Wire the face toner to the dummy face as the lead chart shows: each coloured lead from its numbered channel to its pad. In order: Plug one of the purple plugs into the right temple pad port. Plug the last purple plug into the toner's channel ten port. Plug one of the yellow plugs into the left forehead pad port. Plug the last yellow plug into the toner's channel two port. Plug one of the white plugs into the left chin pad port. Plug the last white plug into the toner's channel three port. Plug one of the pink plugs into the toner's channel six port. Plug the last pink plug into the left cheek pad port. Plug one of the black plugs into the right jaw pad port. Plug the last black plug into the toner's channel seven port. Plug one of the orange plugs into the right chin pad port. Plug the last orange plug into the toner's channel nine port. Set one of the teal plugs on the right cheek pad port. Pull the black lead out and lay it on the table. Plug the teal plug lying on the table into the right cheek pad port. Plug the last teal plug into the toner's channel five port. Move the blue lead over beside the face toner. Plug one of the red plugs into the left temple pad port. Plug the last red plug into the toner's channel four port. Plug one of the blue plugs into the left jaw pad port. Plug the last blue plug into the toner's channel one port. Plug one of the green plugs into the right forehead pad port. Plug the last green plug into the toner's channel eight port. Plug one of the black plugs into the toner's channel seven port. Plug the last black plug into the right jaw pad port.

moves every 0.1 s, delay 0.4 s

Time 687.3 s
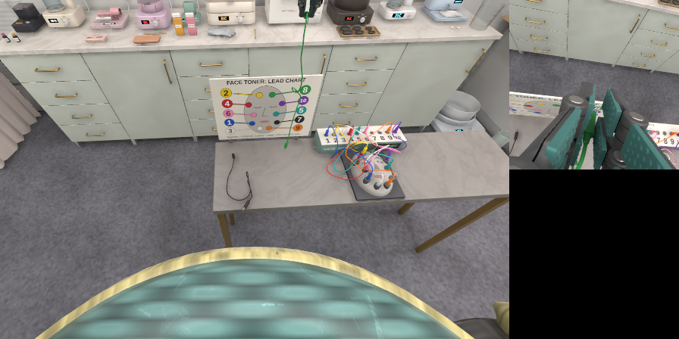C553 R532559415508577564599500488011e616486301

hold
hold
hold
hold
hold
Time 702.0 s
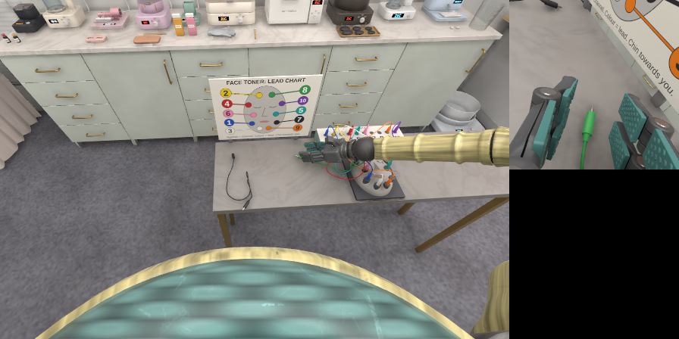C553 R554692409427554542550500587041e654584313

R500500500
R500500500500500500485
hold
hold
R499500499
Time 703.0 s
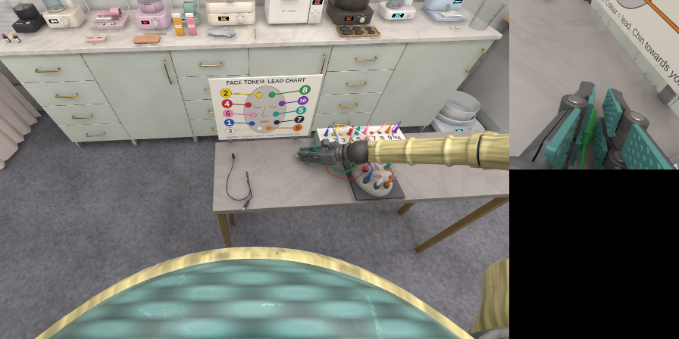C553 R552697411427554542550500586012e652589315

R499503500500500500494
R499503500500500500494
R499503500499500500494
hold
hold
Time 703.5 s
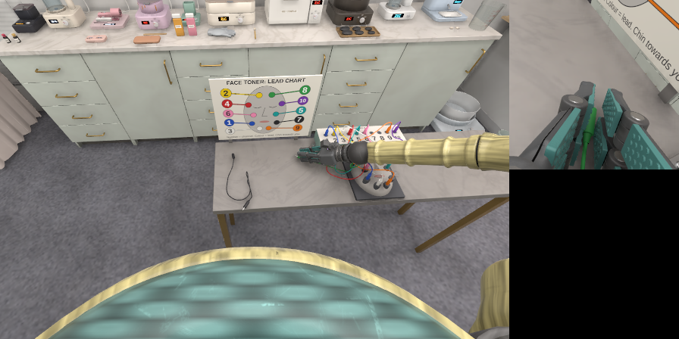C553 R552698411427554542550500586012e652590315

hold
hold
hold
R501490499
R504476499
R508460499500500499500
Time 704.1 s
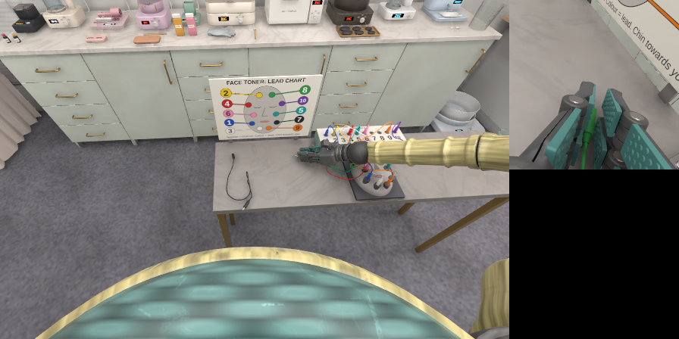C553 R552698411427554542550500586011e652590315

R510452498
R512453499499500498500e506454492
R513457500498500497500e503455493
R513460500497499496500e498452496
R511463500496499495500e492448500
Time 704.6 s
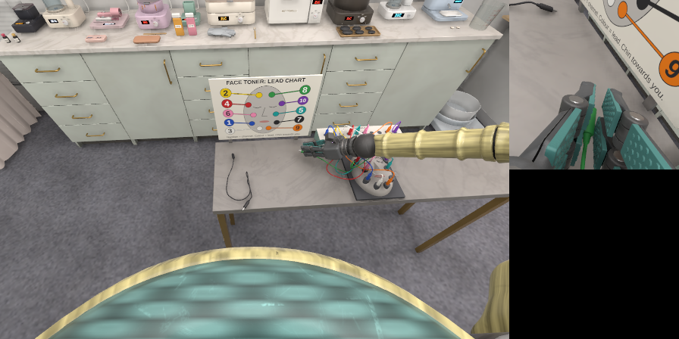C553 R555685410428554543551500586011e654581313

R511465501496500494500
R511466501496499492500
R512466501495499491500
R513465502495500491500
R515462502494500489500
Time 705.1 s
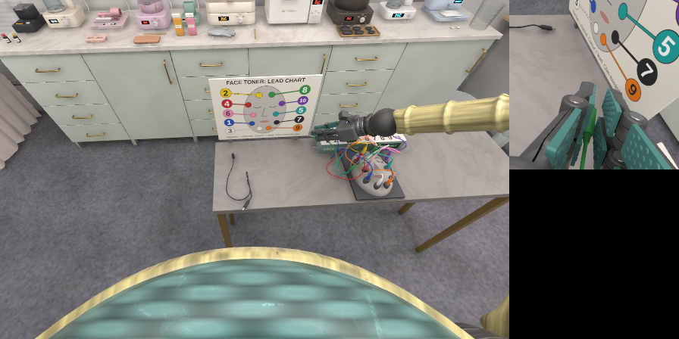C553 R562664410431560540551500586011e655556309

R519458503493500487500
R523454503492500486500e447428500
R526453503491500485500e444434498
R529454504491500484500
R531455504491501484500
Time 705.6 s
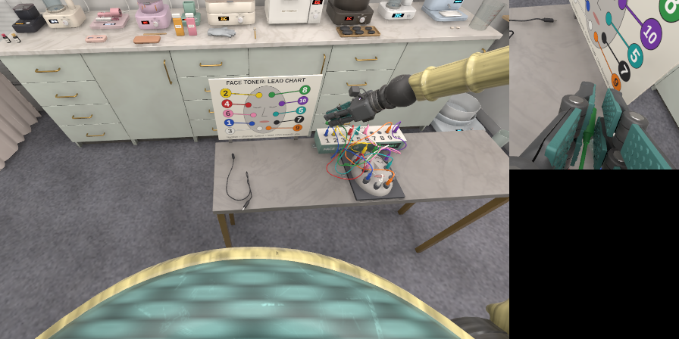C553 R570644410442574534551500586011e642524310

R531456505491502485500
R531456505491503485500
R533457505491504484500
R536460506491504484500e453482504
R541468507490504485500
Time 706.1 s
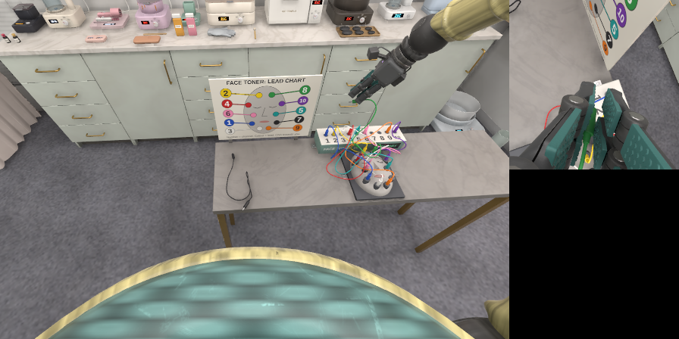C553 R586620412464591522552500585011e614491309

R547479509490504486500
R550493512490504486500
R551506513490504486500
R549516514490504486500e489531536
R547523514491504487500
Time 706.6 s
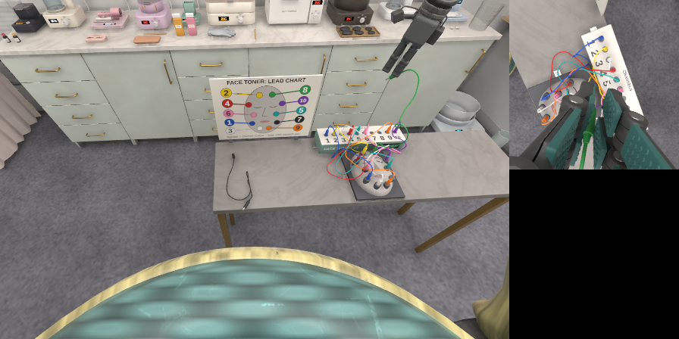C553 R607599414490599507558500581011e590479310

R545528513491504487500
R541533514491504487500
R532538516490503487500
R522544518490503488500
R509548518491503489500
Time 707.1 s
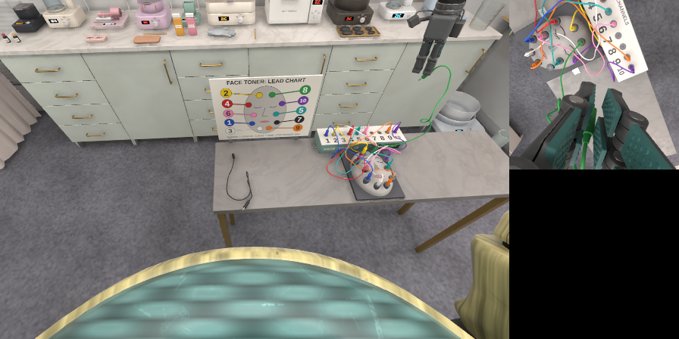C553 R636607421515598486566501576011e583497331

R497550517493503491500
R486549516494503492500
R479548515495502493500e487555522
R476547515496501495500
R477547513497501497500
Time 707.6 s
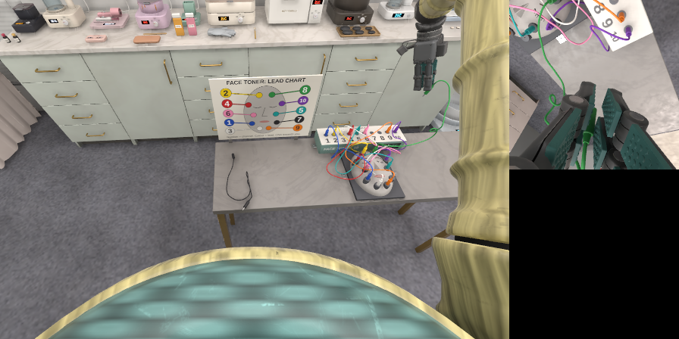C553 R646628429530590469570501571011e579523348

R481545510
R487542507
R492534504
R496526501
R499516500
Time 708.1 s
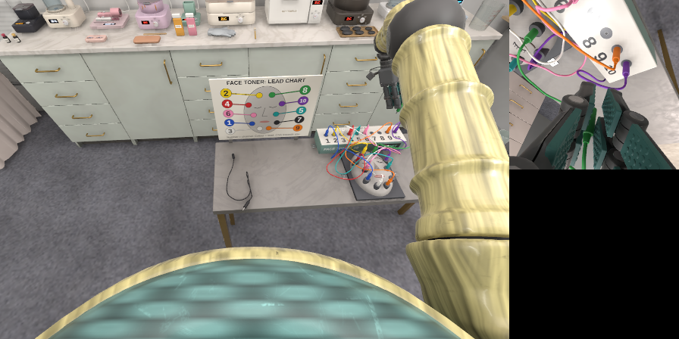C553 R635656438537584460573500568011e573558359

R500507500
hold
hold
hold
hold
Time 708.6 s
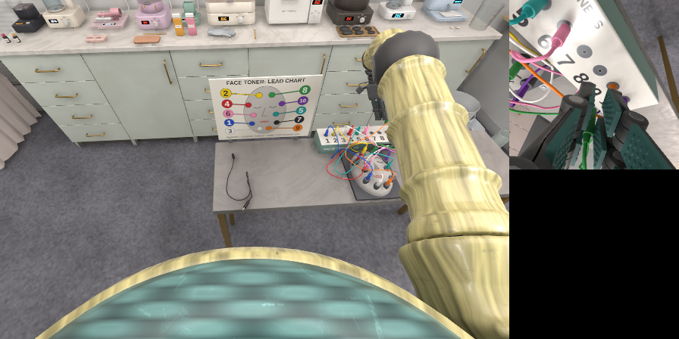C553 R633669439537584460573500569011e573568361

hold
hold
R499500499
R499504500
R499509500
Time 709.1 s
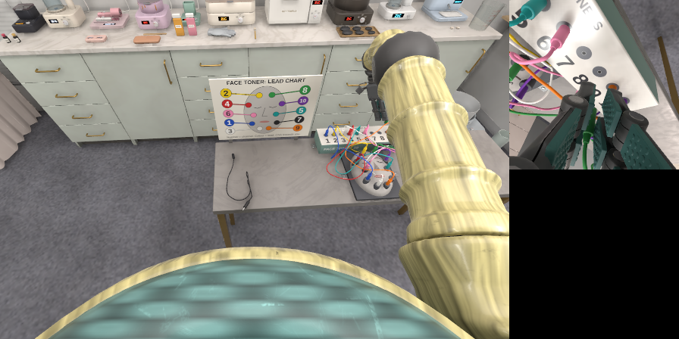C553 R633669439537584461573500569011e573568361

R500513500
R500514500
R500514500
R499513499
R499511500
R500510500
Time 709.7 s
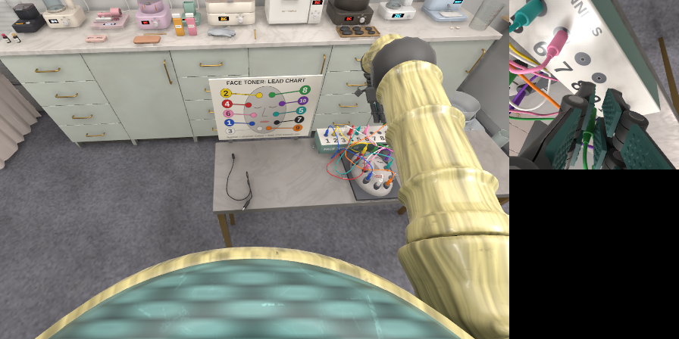C553 R633673439537584460573500568011e573573361

R500509499
R500507500
hold
R499503499
hold
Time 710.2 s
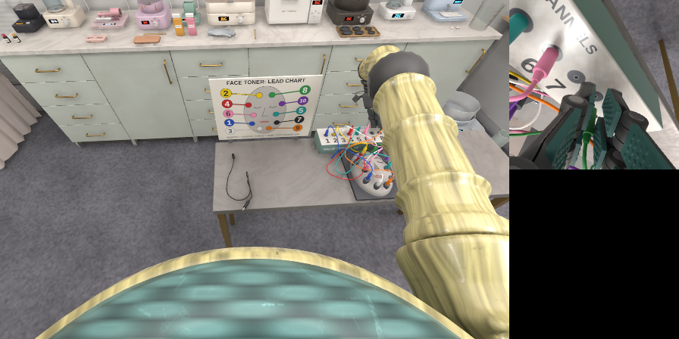C553 R633680439537584460573500568011e574579361

hold
R500503499
R500505499
R499506500
R499506500
hold
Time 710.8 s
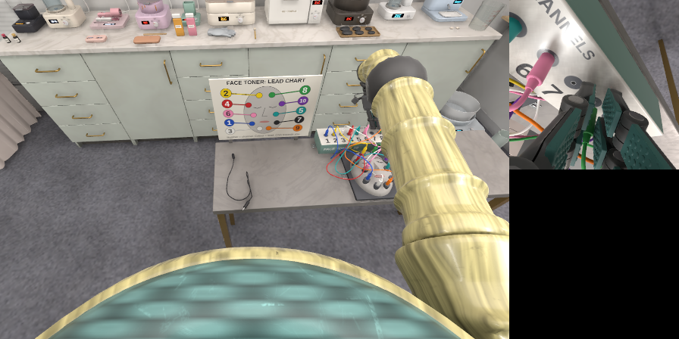C553 R633681440538584460573500569011e574581361

hold
R500501499
R500499499500501501510
R500499499500501501508
hold
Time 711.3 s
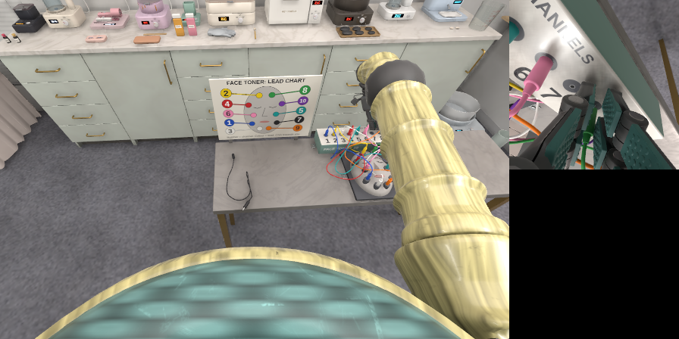C553 R633682440538584460573500569011e575582361

hold
R500499500501500501500
R500498500505500504500
R501496499509500508500
R500494499512500511500
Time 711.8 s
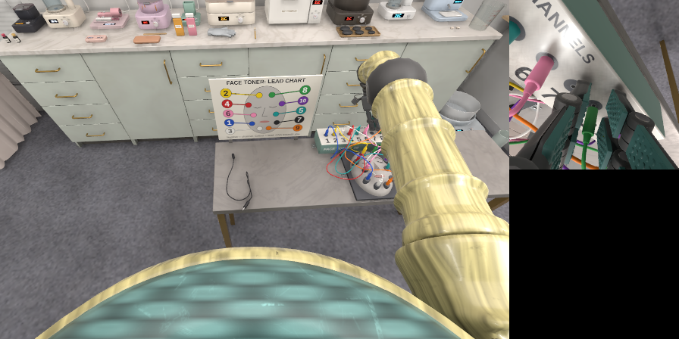C553 R633682439537584460573500568019e575581361

R499495499512500511500
R499496499507500507500
hold
R499500501
R499499501500500500481
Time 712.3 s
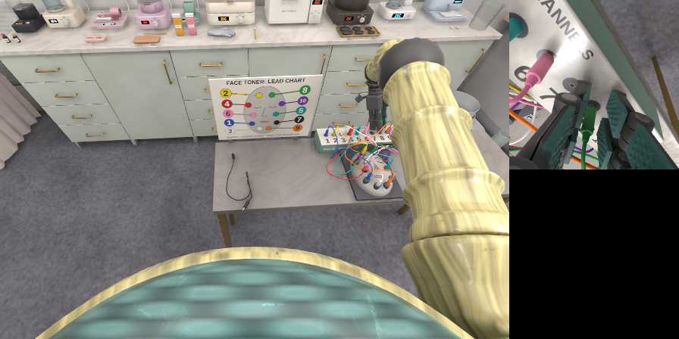C553 R634681439526593473573500568019e579565359

hold
R500499499
hold
hold
hold
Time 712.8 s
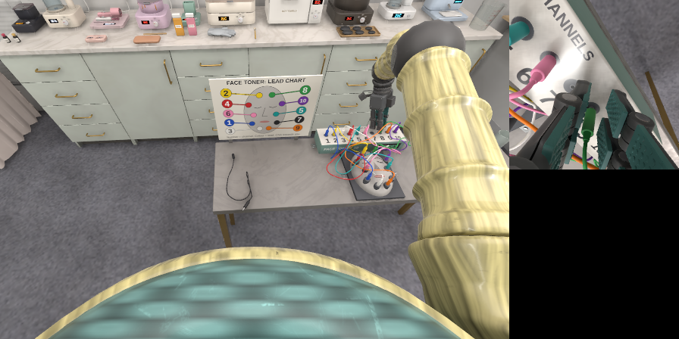C553 R633681439522595476573500568019e580563359

hold
R499502500
R499505500
R499508500
R499511499
R500511499
R500509499
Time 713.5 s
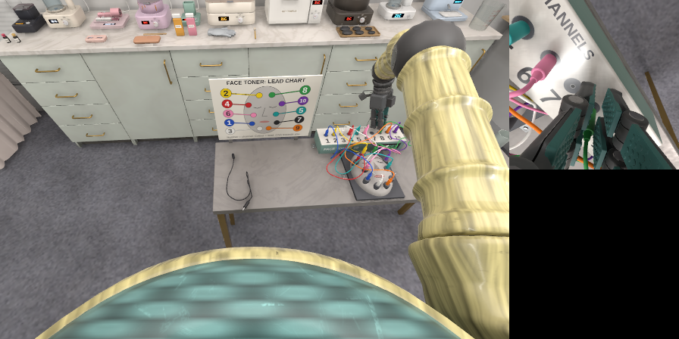C553 R633681439522595476573500568011e580563359

R500502499
R500499499
hold
hold
hold
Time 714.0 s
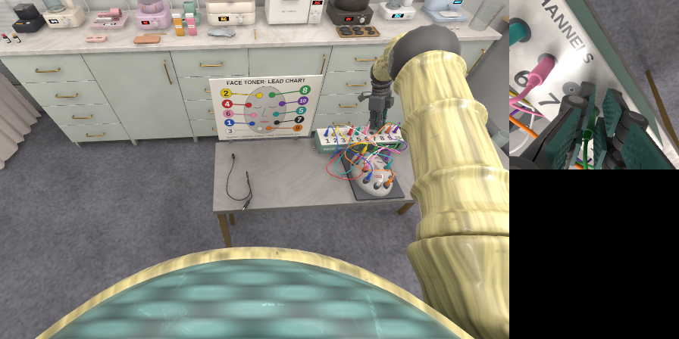C553 R633682439523594476573500568011e580564359

R500501500
R500503500
hold
R500504499500500500510
R500504499500500500509
hold
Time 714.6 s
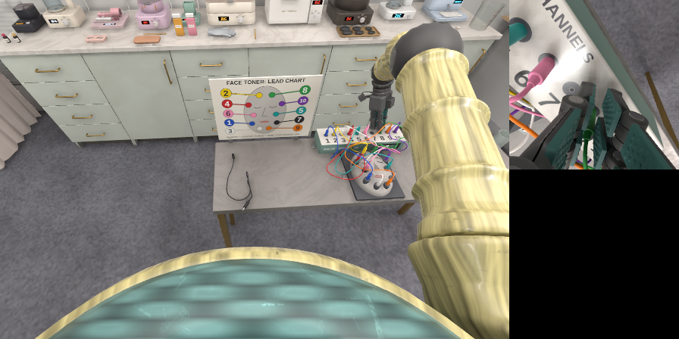C553 R633682439522595476573500568011e580564359

hold
R499496500
R497484502
R494469504501500500524
R491458503501500501500e498466496
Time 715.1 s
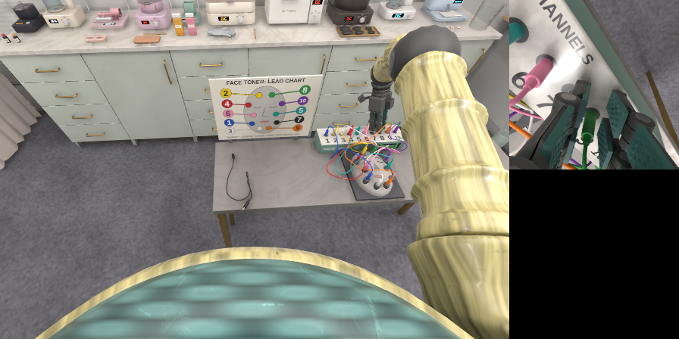C553 R633683439522594476573500568020e580565359

R488451500501500501500e498458493
R486450494502501502500e495449489
R482451488504502504500
R479454483505503506500
R474457481507504507500
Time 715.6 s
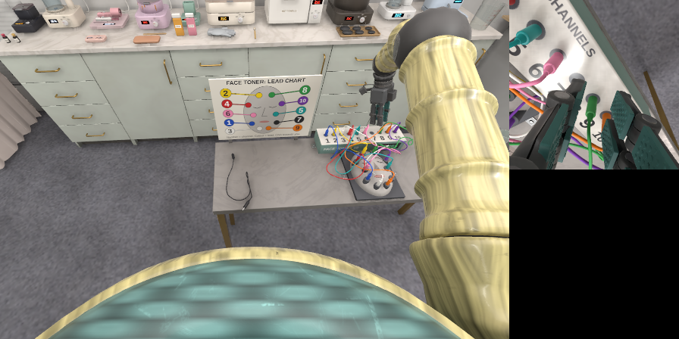C553 R631672440521595477573500568038e579555358

R466467479509504508500
R458478478510504509500
R453490478510505510500
R451498479511505510500e508464476
R451504480512505510500
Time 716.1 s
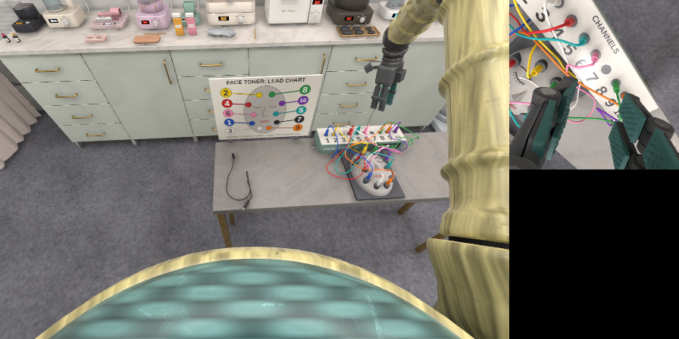C553 R619645433512599487576499565044e576517346

R451507480513505511500
R451509479513505511500
R451508480513505510500
R451508480513505509500
R451510479513505509500
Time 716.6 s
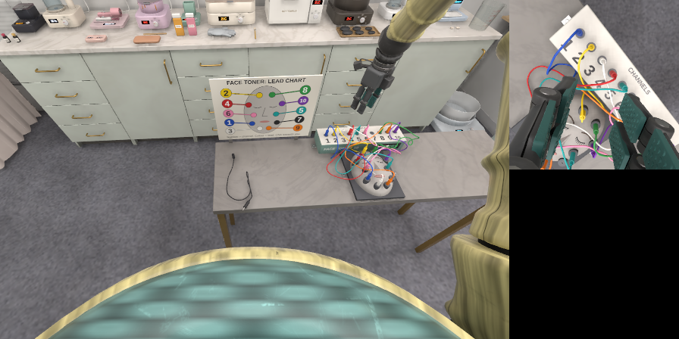C553 R593642422495599509582499558044e578498333

R452510480513505509500
R452511480513505509500
R452513482514505509500
R451514484514505508500e540533507
R451515487514505508500e531541514
